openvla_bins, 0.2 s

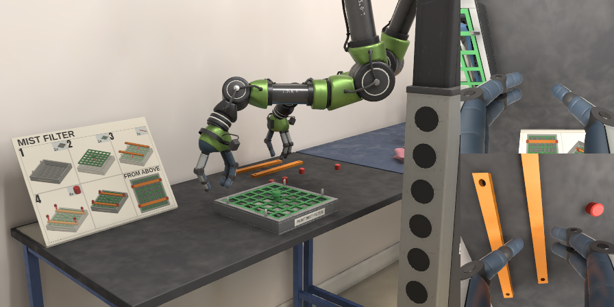R 178 1 2069, 3 97 23, 68 15 -71, 34, tips 0 -27 145, 12 25 147, -12 25 147. L -36 77 1439, 2 97 25, -80 17 -58, 38, tips 0 28 146, 12 -27 147, -12 -27 147. Base. Camera 559, -3 -97 -24

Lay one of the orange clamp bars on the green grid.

127 128 128 129 127 127 70 128 128 128 128 128 128 128 128 128 128 128 128 128 128 128 77 128 128 128 128 128 128 128 128 128 128 128 128
